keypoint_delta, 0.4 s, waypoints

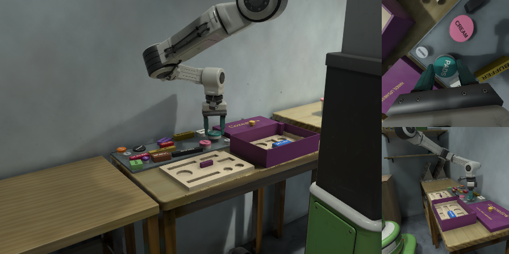R 85 487 1407, 0 100 0, -100 0 -6, 55. Base. Camera 535, -1 31 95, 100 2 0

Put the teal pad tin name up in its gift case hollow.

R566440438496501489506501512 B500500500
